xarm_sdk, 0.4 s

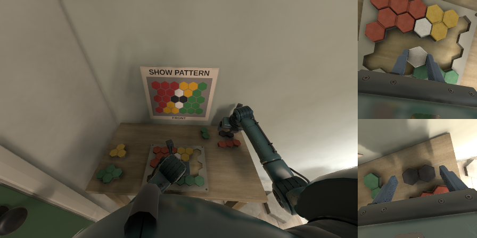R 539 -387 54, 38 -14 -91, -33 -94 0, 92. L 372 -53 62, 43 -10 -90, -24 -97 0, 39. Base. Head -11 44. Camera 110 -16 606, 71 -14 -69, -20 -98 0
right.set_servo_cartesian([539.0, -386.9, 53.8, 179.9, -23.9, -19.3])
right.set_gripper_position(709)
left.set_servo_cartesian([371.7, -53.2, 61.7, -179.8, -26.3, -13.8])
left.set_gripper_position(299)
base.move(0.0, 0.0, 0.0)
head.move(-11.3, 43.6)

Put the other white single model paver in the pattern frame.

right.set_servo_cartesian([538.3, -386.5, 41.2, 179.9, -23.9, -19.3])
left.set_servo_cartesian([370.9, -53.2, 49.8, -179.8, -26.2, -14.3])
left.set_gripper_position(223)
base.move(-0.3, 0.0, 0.0)
